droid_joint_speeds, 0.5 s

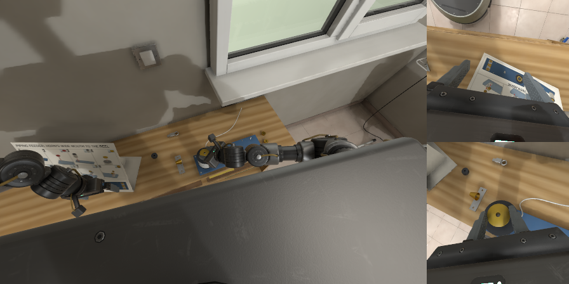R joints 26 32 -81 112 -1 -53 -131, 401 -45 149, 49 45 -75, 67 -74 0, 45. L joints 63 66 -103 121 -61 -28 138, 316 401 180, 0 0 -100, 0 100 0, 110. Torso joints 916. Base. Camera 111 -15 850, 43 -10 -90, -24 -97 0

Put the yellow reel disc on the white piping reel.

[-0.01, -0.02, -0.02, -0.11, 0.02, 0.08, -0.03, 0.46, 0.00, -0.01, 0.00, -0.01, 0.00, 0.01, -0.01, 0.00, 0.000, 0.000, 0.000, 0.000]
